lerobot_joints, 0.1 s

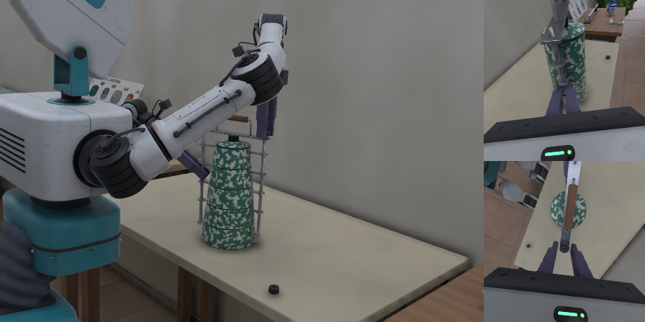R joints 125 22 -100 64 -62 107 -67, 512 -155 312, 0 0 -100, 94 34 0, 33. L joints 39 23 -26 130 -122 87 4, 449 6 173, 42 -70 -58, -86 -52 0, 8. Torso joints 241. Base. Camera -464 -1113 588, 66 70 -25, 74 -67 6
{"right_j1.pos": 125.3, "right_j2.pos": 21.6, "right_j3.pos": -100.3, "right_j4.pos": 63.7, "right_j5.pos": -61.8, "right_j6.pos": 107.0, "right_j7.pos": -66.7, "right_grip.pos": 26, "left_j1.pos": 38.9, "left_j2.pos": 23.4, "left_j3.pos": -26.5, "left_j4.pos": 129.8, "left_j5.pos": -122.4, "left_j6.pos": 86.8, "left_j7.pos": 4.4, "left_grip.pos": 6, "t1.pos": 241.4, "forward.pos": 0.0, "left.pos": 0.0, "turn_left.pos": 0.0}

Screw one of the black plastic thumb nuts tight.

{"right_j1.pos": 125.2, "right_j2.pos": 21.8, "right_j3.pos": -100.2, "right_j4.pos": 63.8, "right_j5.pos": -62.0, "right_j6.pos": 107.0, "right_j7.pos": -68.6, "right_grip.pos": 26, "left_j1.pos": 38.9, "left_j2.pos": 23.4, "left_j3.pos": -26.5, "left_j4.pos": 129.7, "left_j5.pos": -122.4, "left_j6.pos": 86.8, "left_j7.pos": 4.3, "left_grip.pos": 0, "t1.pos": 241.4, "forward.pos": 0.0, "left.pos": 0.0, "turn_left.pos": 0.0}
